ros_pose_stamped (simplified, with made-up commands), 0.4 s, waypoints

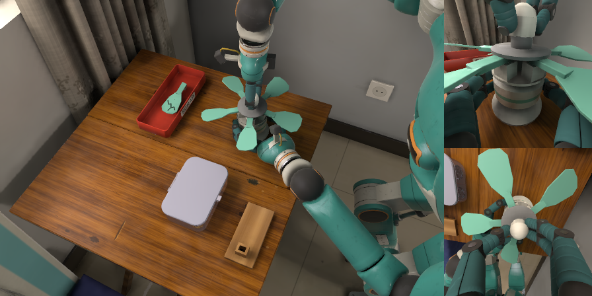R 476 -170 763, 1 1 -100, -7 -100 -1, 22, tips 0 -20 146, 12 19 146, -12 20 146. L 474 -169 678, 54 -83 -13, -84 -55 0, 68, tips 0 43 145, 12 -42 146, -12 -42 146. Base. Camera 460 447 1451, 9 -56 -82, -99 -9 -4
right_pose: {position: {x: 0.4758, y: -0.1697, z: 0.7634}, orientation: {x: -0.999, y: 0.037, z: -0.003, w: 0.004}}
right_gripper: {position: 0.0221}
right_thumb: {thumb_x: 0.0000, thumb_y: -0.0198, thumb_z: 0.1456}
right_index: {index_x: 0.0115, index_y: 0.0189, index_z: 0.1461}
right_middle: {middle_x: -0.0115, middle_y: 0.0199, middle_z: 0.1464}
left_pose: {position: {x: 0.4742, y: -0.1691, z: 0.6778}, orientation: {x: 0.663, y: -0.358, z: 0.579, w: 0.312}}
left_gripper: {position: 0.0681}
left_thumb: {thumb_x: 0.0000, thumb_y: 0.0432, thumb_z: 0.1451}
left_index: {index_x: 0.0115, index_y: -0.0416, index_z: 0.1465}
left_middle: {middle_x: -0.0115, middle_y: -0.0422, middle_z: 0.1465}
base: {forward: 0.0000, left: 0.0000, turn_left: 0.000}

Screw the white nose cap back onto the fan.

right_pose: {position: {x: 0.4759, y: -0.1711, z: 0.7638}, orientation: {x: -0.959, y: -0.285, z: -0.006, w: 0.005}}
right_gripper: {position: 0.0326}
right_thumb: {thumb_x: 0.0000, thumb_y: -0.0241, thumb_z: 0.1457}
right_index: {index_x: 0.0115, index_y: 0.0250, index_z: 0.1462}
right_middle: {middle_x: -0.0115, middle_y: 0.0261, middle_z: 0.1466}
left_pose: {position: {x: 0.4744, y: -0.1693, z: 0.6778}, orientation: {x: 0.663, y: -0.358, z: 0.579, w: 0.312}}
left_gripper: {position: 0.0536}
left_thumb: {thumb_x: 0.0000, thumb_y: 0.0073, thumb_z: 0.1353}
left_index: {index_x: 0.0115, index_y: -0.0107, index_z: 0.1395}
left_middle: {middle_x: -0.0115, middle_y: -0.0112, middle_z: 0.1404}
base: {forward: -0.0001, left: 0.0000, turn_left: 0.000}
